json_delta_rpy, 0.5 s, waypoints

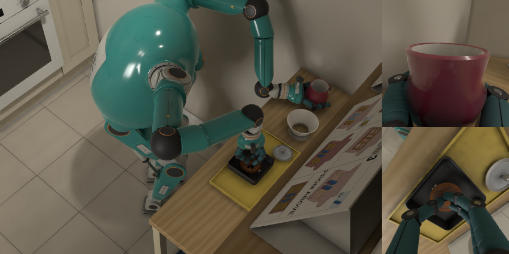R 349 -392 43, 8 -2 -100, 99 14 8, 1, tips 0 -10 144, 12 4 143, -12 13 147. L 647 -94 38, 99 -9 -5, -9 -100 -1, 50, tips 0 38 144, 12 -29 145, -12 -29 145. Base. Camera 153 -1380 1516, 0 61 -80, 100 3 2

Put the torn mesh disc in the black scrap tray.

{"right": {"position": {"x": 0.7, "y": 0.2, "z": -4.0}, "rotation": {"roll": 0.4, "pitch": 0.0, "yaw": -0.7}, "grip": 0.00, "thumb": {"thumb_x": 0.0, "thumb_y": 1.1, "thumb_z": -0.6}, "index": {"index_x": 0.0, "index_y": 0.0, "index_z": 0.2}, "middle": {"middle_x": 0.0, "middle_y": -3.6, "middle_z": -1.0}}, "left": {"position": {"x": 0.0, "y": -0.1, "z": -0.1}, "rotation": {"roll": 0.0, "pitch": 0.2, "yaw": 0.0}, "grip": 0.28, "thumb": {"thumb_x": 0.0, "thumb_y": -21.7, "thumb_z": -4.6}, "index": {"index_x": 0.0, "index_y": 14.7, "index_z": -2.0}, "middle": {"middle_x": 0.0, "middle_y": 15.8, "middle_z": -3.7}}, "base": {"forward": -0.1, "left": 0.0, "turn_left": 0.0}}
